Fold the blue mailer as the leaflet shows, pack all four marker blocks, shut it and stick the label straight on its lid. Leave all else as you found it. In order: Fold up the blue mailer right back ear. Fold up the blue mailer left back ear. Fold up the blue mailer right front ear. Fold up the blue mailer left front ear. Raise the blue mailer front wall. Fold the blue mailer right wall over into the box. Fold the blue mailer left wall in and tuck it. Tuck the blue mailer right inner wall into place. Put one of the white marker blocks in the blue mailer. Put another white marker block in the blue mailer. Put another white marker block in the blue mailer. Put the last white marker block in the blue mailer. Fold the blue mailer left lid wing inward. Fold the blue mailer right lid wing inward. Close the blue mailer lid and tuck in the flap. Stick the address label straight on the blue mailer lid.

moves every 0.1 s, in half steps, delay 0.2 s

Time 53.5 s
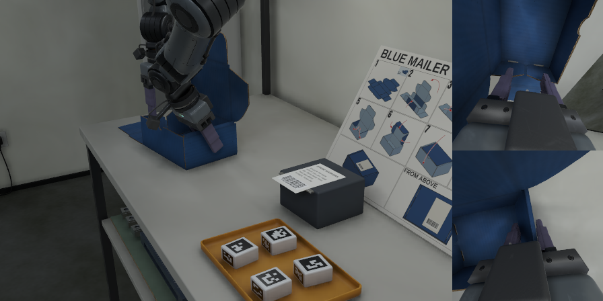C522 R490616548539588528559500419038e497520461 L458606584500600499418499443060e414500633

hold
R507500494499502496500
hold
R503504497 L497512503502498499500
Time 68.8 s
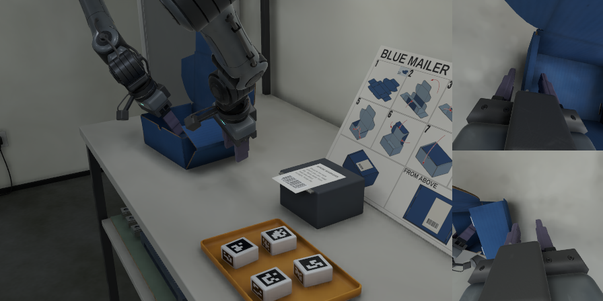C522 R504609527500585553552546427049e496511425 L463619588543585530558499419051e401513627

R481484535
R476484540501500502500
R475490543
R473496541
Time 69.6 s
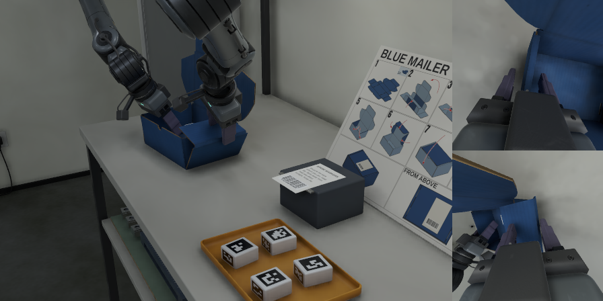C522 R495605543498583556550550429052e494517435 L463619588543585530558499419051e401513627

R483514522478500483500e503512551
R491522511466500477500
R495530506460500472500
R496534501460500470493
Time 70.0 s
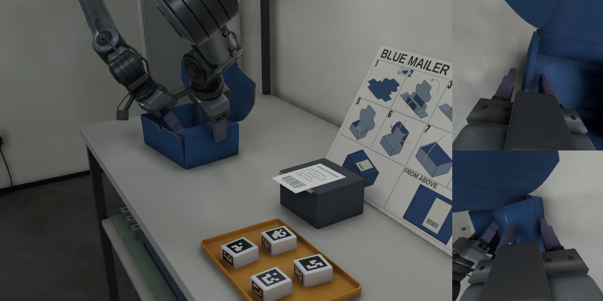C522 R491607549505589545554536424052e494520446 L463619588543585530558499419051e401512627

R499532496473500471500
R501528496486500473490
R505522490498502478500
R503514491508500483490
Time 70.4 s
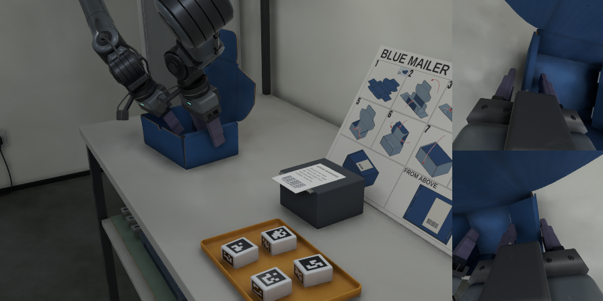C522 R490614550526594524558504419050e492523459 L463619589543585530558499419051e401512627

R505508488510500485480
R505504488510500485490
R504502493508498485492
R509502489502498487490
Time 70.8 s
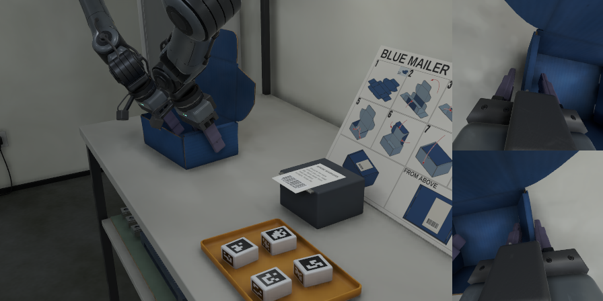C522 R492616548539588527558499418023e496520460 L463619588543585530558499419051e401512627

R510502491500500492490
R505502494501500496483
R501500498
hold
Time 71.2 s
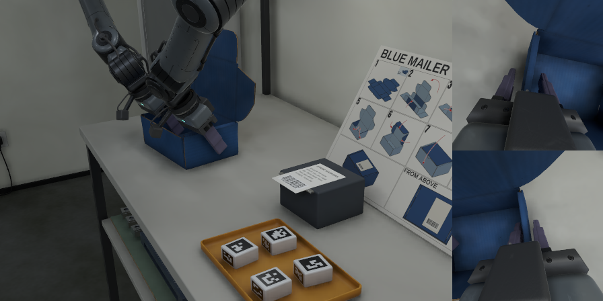C522 R494617546546584529558497419024e498519462 L463619589543585530558499419051e401512627

R503500497498500501500
hold
hold
R503510495e500500508 L499510504
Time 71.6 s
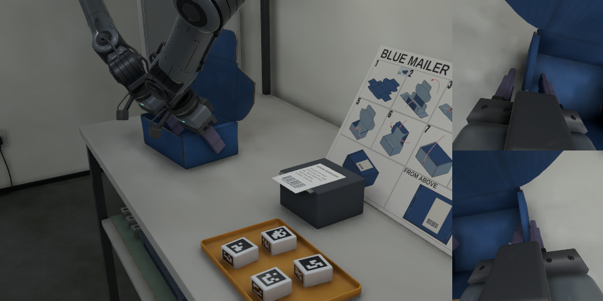C522 R493616547546584530558497419013e498519462 L463619589543585530558499419051e401512627

R503518495 L499504504
R503524495 L499498504
R503534495 L499488504
R503540495 L499454502
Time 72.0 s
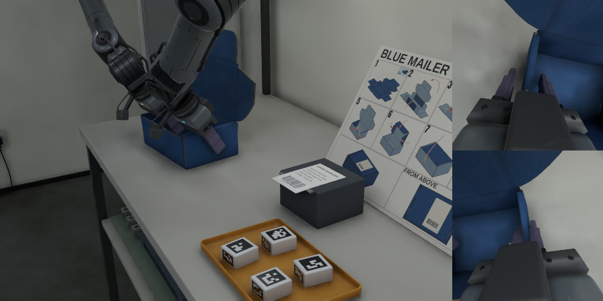C522 R493617547545584530558498418014e498519462 L463619589543585531558500419051e401512628

R503542495495498497513 L499420502e494464535
R502540493491498492500 L497406503e487458539
R504536493486498487500 L487408504501500502500e471460538
R504536493 L452430506496500507500e452462535
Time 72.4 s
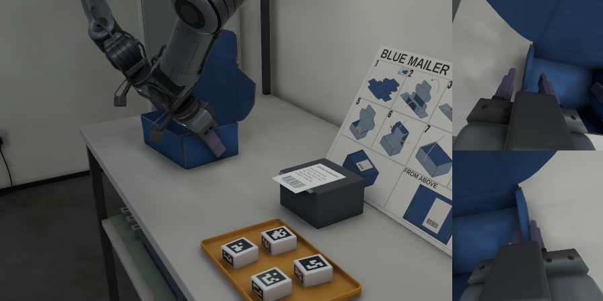C522 R493619546545584529558497418014e497520463 L463604589545584531558499419051e399506634

R503532495495500491500 L422454511493500511500e434462532
R503532497 L405472511491500513500e429462527
L403478510491500513500
L403480510491500513500
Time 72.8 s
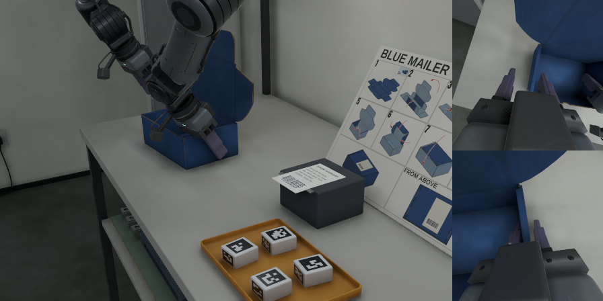C522 R493620546546586524559492419027e495521464 L448593590538588527558500419051e386497641

L409482510491500513500
L443490506494500508500
L480496504
hold
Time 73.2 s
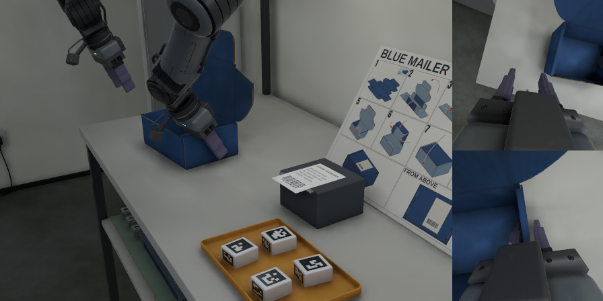C522 R493620546545586524559491420027e495521464 L431590592531593522558500419051e373489644

L499500502
hold
R504528499503502491523
R502520501507502494500
R502508501512502497500
R502498501514502498500
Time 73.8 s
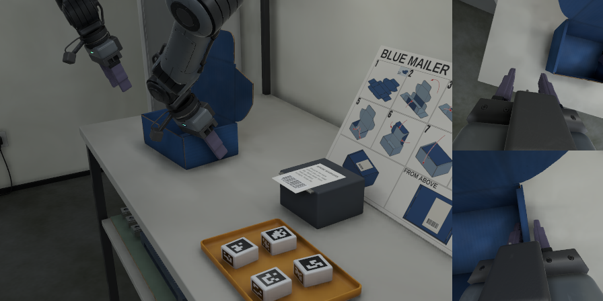C522 R493620546545586524559492420027e496521463 L431590592531593522558500419051e373489644

R502482501515502500500
R501450502e528476483
R501418502e532472476
R502406499e525474464
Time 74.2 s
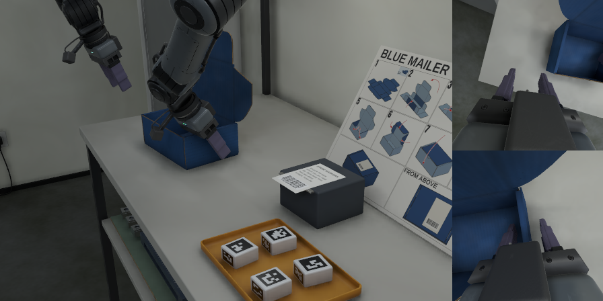C522 R493616546543585530558500418050e499518460 L430589592531593522558500419051e373489644

R497412488500500500500e514482454
R489436457495500506500e502490435
R484460425493500511500e489494414
R482474409491500513500e479494406
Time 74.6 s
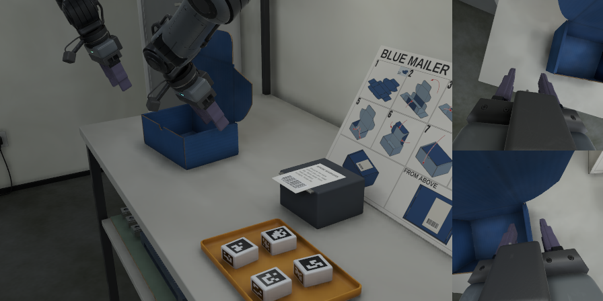C522 R493597544543585531558500419050e502514449 L431589592531593522558500419051e373489644

R481480406489500514500e472492406
R479484406489500514500e465490410
R480486412491500511500e464490419
R489492447493500506500e478494452
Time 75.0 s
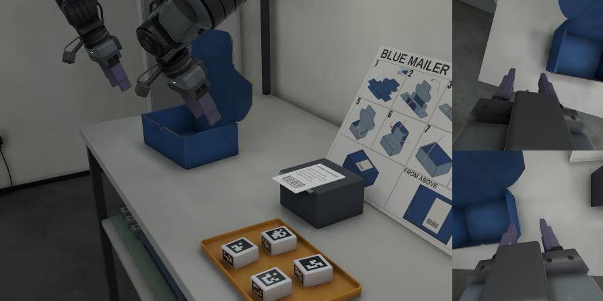C522 R488591524534591525558500419050e496512428 L431589592531593522558500419051e373489644

R497498484
hold
hold
hold
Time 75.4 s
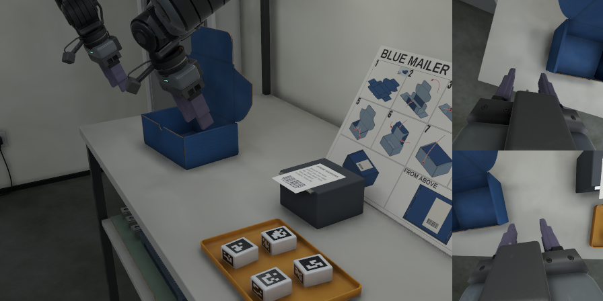C522 R486589515531593522558500419050e493511422 L431589592531593522558500419051e373489644

hold
hold
R499502504
hold
hold
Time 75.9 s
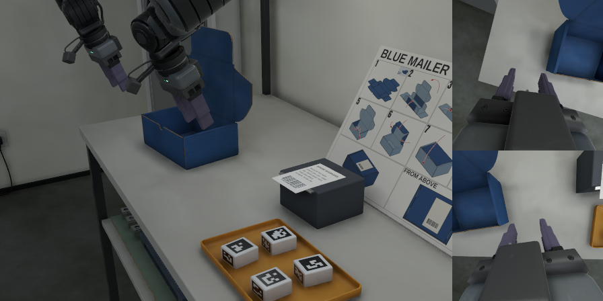C522 R486589515531593521558500419050e493511422 L431589592531593522558500419051e373489644

hold
R509504447499500502514
R519508396497500505500
R524508370497500505500
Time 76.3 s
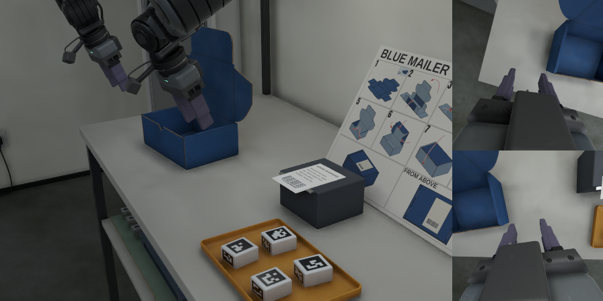C522 R486589514530593522558500419050e494509419 L431589593531593522558500419051e373489644

R522508377497500505500
R521510381497500505500e491412428
R523510379e485412436
R524508376497502503500
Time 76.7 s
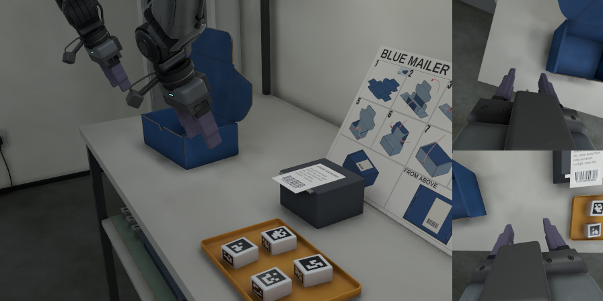C522 R491591487527594519558500418064e493489400 L431589592531593522558500419051e373489644

R522510377495502506500
R521510381497500505500
R523510379497500503500
R520510377497500503500
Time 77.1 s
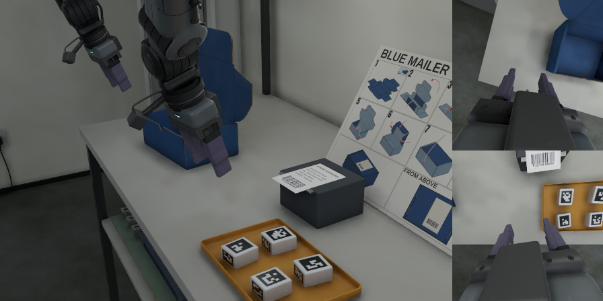C522 R496593460524596517557500418064e488471390 L431589592531593522558500419051e373489644

R519508388497500505500
R513504431
R504502478
hold
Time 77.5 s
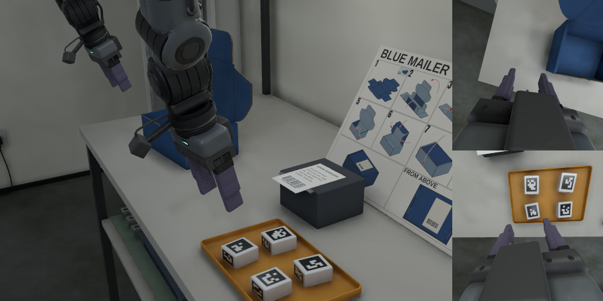C522 R500595434521597515557500418064e485461386 L431590592531593522558500419051e373489644

hold
R507534508
R511570516
R511584522
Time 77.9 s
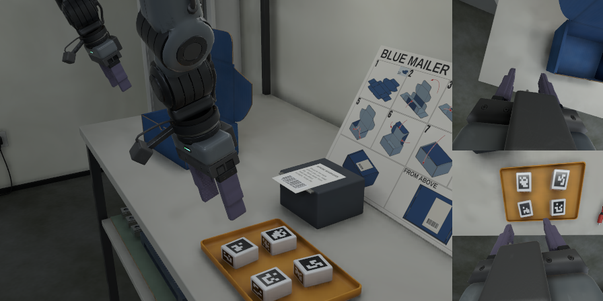C522 R500596434521597515557500418064e486464386 L431589592531593522558500419051e373489644

R509578518
R510558512
R508540506500500500460
R507532504500500500460
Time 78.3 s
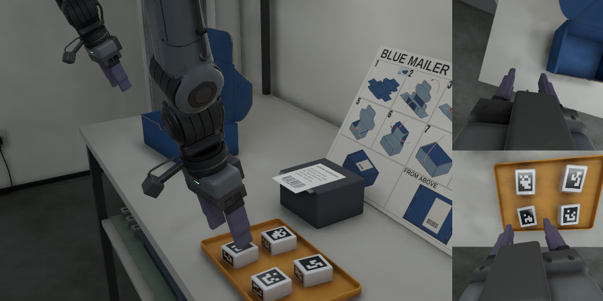C522 R503613438521597515557500418064e488479392 L431589592531593522558500419051e373489644

R506530505500500500460e509522516
R503518503e508514512
hold
R499500498498500501460
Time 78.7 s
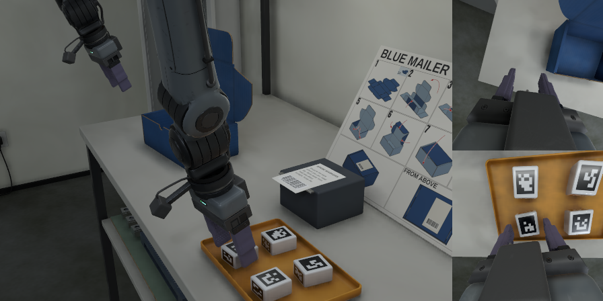C522 R504620439521597515557501418056e489484395 L430589592531593522558500419051e373489644

R500500500500500500490
R500500500500500500490
R499500498500500500490
R500500500
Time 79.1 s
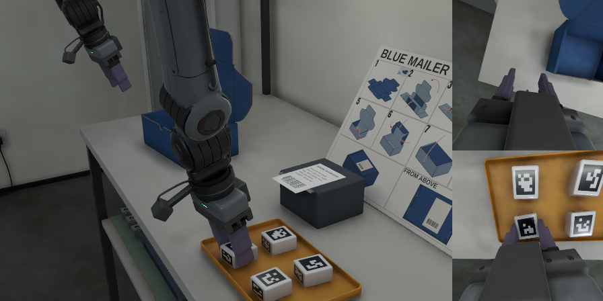C522 R504620439521597515557500418041e489484395 L431590592531593522558500419051e373489644

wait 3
R500444500
R501390504
R504380520
R501398552500500500500
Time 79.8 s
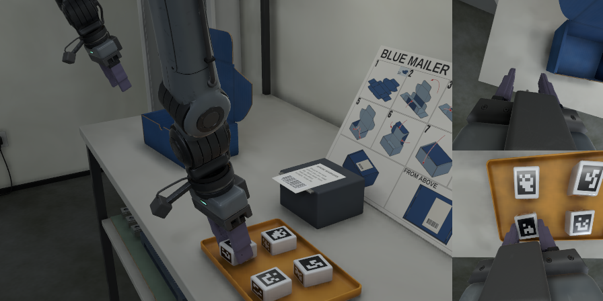C522 R504612439521597515557500418041e488474391 L430589593531593522558500419051e373489644

R498438592
R500476619
R500494634
R500498634
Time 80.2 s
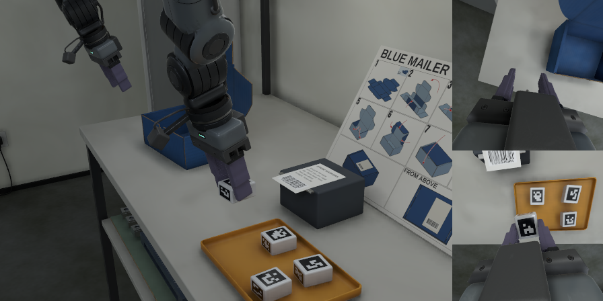C522 R504594453521597515557500418041e490472391 L431590592531593522558500419051e373489644

R501498629e542580573
R501498629e544578587
R501498631e540578599
R499498632500498500500e532574609
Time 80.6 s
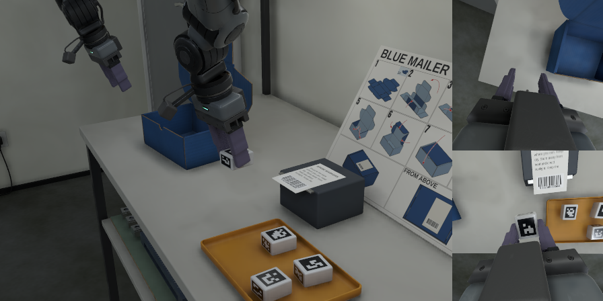C522 R505594483521597515557500418041e499490407 L430590592531593522558500419051e373489644

R499498630e526568617
R496498628e519560622
R483498626e508554627
R468498626e496550628
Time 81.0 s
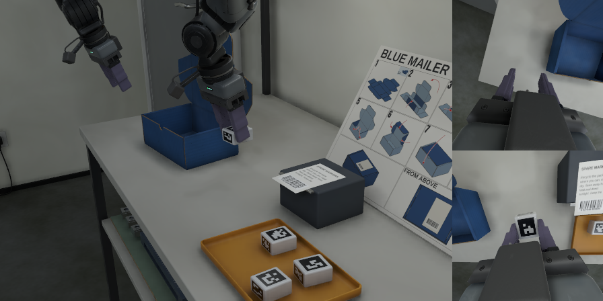C522 R505593511521597515558500418041e505505432 L431590592531593522558500419051e373489644

R452500620e485544625
R445498616e476536624
R442498615e467528622
R440500616e460520620
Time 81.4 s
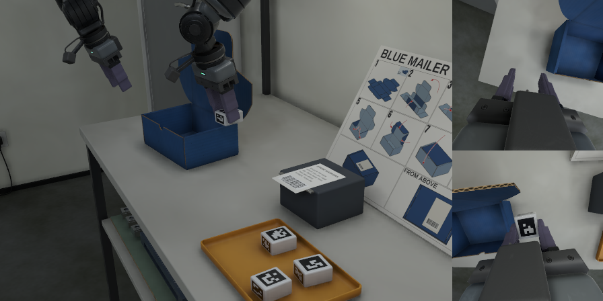C522 R497593539521597515558500418041e503515460 L431589592531593522558500419051e373489644

R440500616e456510619
R442504613e452502612
R448530601e453496595
R457562579e456492578
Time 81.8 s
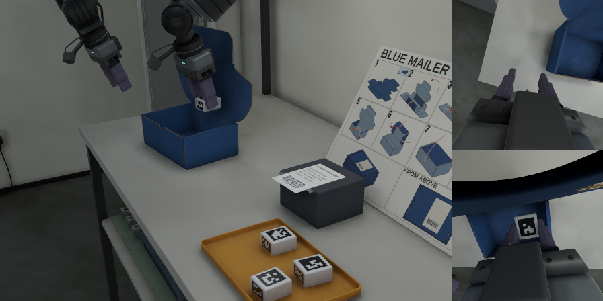C522 R484593565521597515558500418041e493517486 L431590592531593522558500419051e373489644

R476596545e463498551
R494612514e467504529
R501584498e477506513
R503542497e489506505
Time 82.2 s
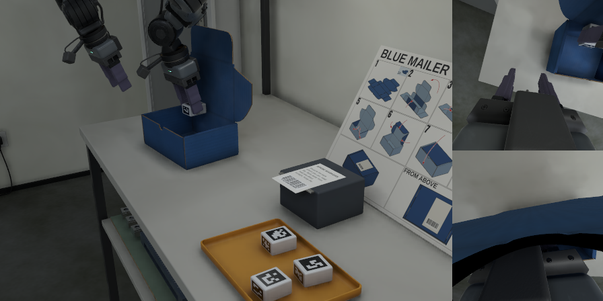C522 R477609580521597514558499418041e484517500 L430590593531593522558500419051e373489644

R503526497
R501522498500500500517
hold
hold
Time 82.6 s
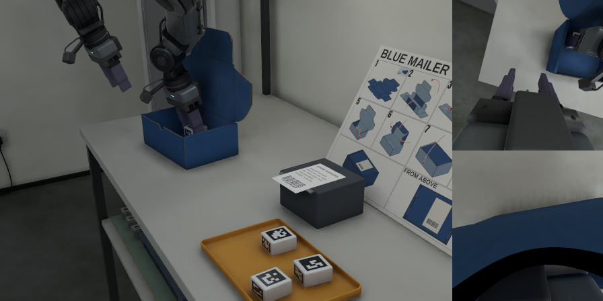C522 R477619579521597515558500418041e481518501 L431590592531593522558500419051e373489644

R502500499
hold
hold
R500492500
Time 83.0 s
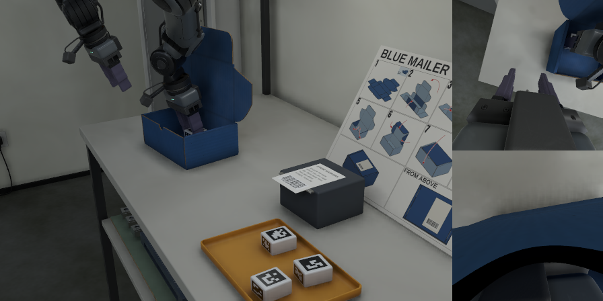C522 R477620579521597515558500418056e481518501 L431589592531593522558500419051e373489644

R498444499
R499392496e540492472
R513378480e543492462
R527392457e538500451
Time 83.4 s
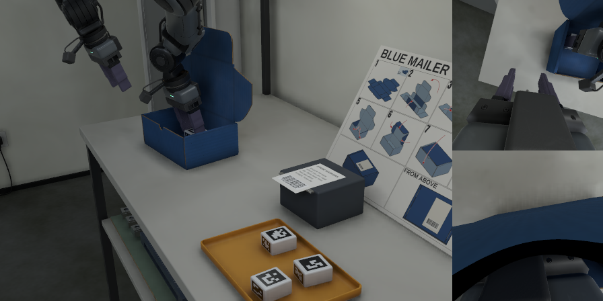C522 R476612579521597515558500419058e486517498 L430590592531593522558500419051e373489644

R543436421e540508424
R558478391e547506397
R564498377e550498381
R563502375e545488376
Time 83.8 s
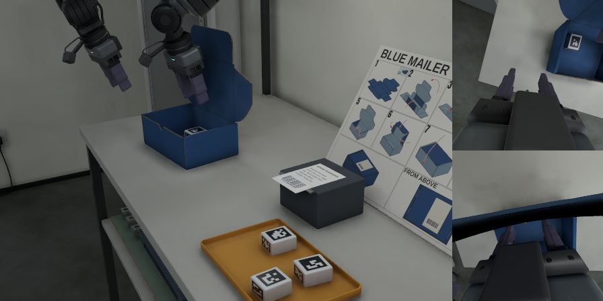C522 R483593566521597515558500419058e495518481 L430589593531593522558500419051e373489644

R562502377e539478372
R560502378e531468372
R557502375e523460372
R548502373500502500500e513454373
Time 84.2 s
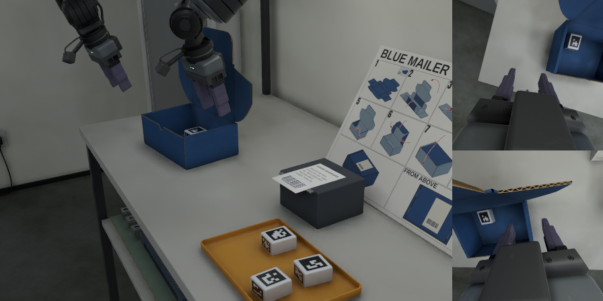C522 R497593539521597515558500418058e504513452 L431589592531593522558500419051e373489644

R535502371500506500500e500448373
R524502368500508500500
R519504365500508500500
R516506364500508500500
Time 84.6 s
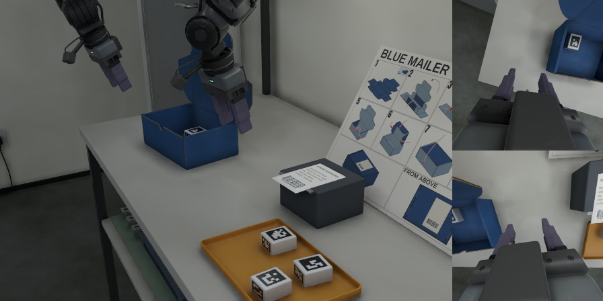C522 R506593510522597514555500417058e504501424 L431589592531593522558500419051e373489644

R517504366500508500500
R519504367500508500500
R519504365500508500500
R517504366500508500500
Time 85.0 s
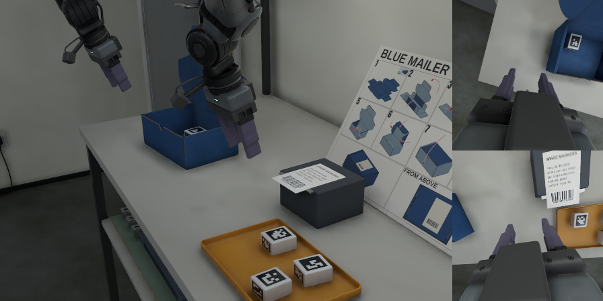C522 R510594480522597513550500414058e496485401 L431590592531593522558500419051e373489644

R517504366500508500500
R516504377500508500500
R510502422
hold
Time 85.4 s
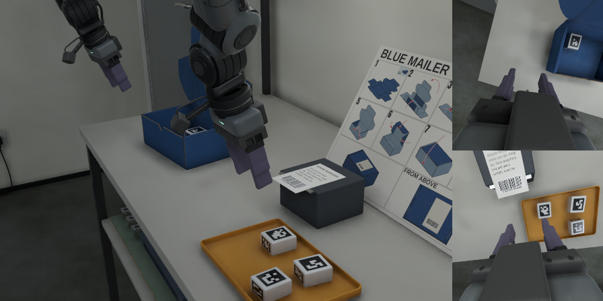C522 R513595450523597511545500411058e489469390 L431590592531593522558500419051e373489644

hold
hold
R509536503500500500506
R518570511
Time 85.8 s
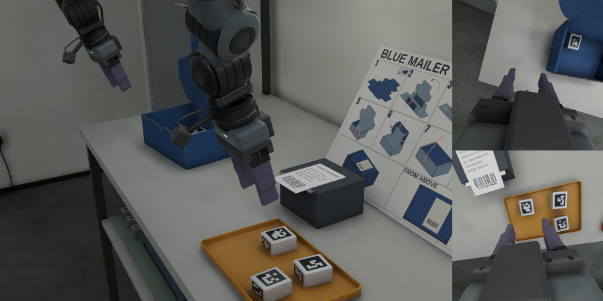C522 R514595444523597511544500410058e489468389 L431589593531593522558500419051e373489644

R520582517e518568534
R521578515e517564537
R517558508e510548528
R509540503500500500460
